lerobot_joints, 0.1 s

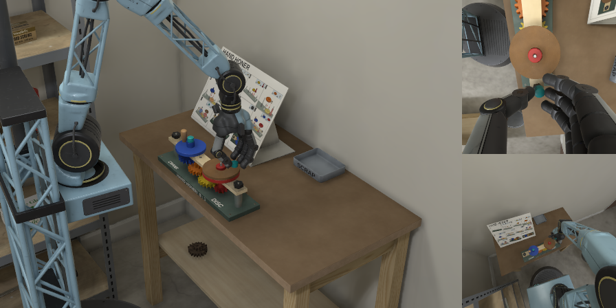R joints 21 8 4 131 -1 38 -18, 497 -138 174, 4 -1 -100, 100 3 4, 17, tips 0 -20 175, 30 15 177, 0 21 178, -30 16 177. Torso joints 494. Base. Camera -333 -1745 1321, 39 76 -53, 89 -46 0
{"j1.pos": 21.3, "j2.pos": 8.1, "j3.pos": 4.0, "j4.pos": 131.2, "j5.pos": -0.8, "j6.pos": 38.2, "j7.pos": -18.4, "grip.pos": 11, "thumb_x.pos": 0.0, "thumb_y.pos": -20.0, "thumb_z.pos": 175.0, "index_x.pos": 30.3, "index_y.pos": 15.2, "index_z.pos": 176.6, "middle_x.pos": 0.0, "middle_y.pos": 20.8, "middle_z.pos": 178.4, "ring_x.pos": -30.3, "ring_y.pos": 16.0, "ring_z.pos": 176.6, "t1.pos": 494.2, "forward.pos": 0.0, "left.pos": 0.0, "turn_left.pos": 0.0}

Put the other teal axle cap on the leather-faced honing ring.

{"j1.pos": 18.1, "j2.pos": 4.8, "j3.pos": 5.9, "j4.pos": 132.9, "j5.pos": 0.0, "j6.pos": 40.2, "j7.pos": -13.7, "grip.pos": 2, "thumb_x.pos": 0.0, "thumb_y.pos": -14.5, "thumb_z.pos": 173.0, "index_x.pos": 30.3, "index_y.pos": 15.4, "index_z.pos": 176.3, "middle_x.pos": 0.0, "middle_y.pos": 14.4, "middle_z.pos": 176.1, "ring_x.pos": -30.3, "ring_y.pos": 15.6, "ring_z.pos": 176.5, "t1.pos": 494.1, "forward.pos": -0.1, "left.pos": 0.0, "turn_left.pos": 0.0}
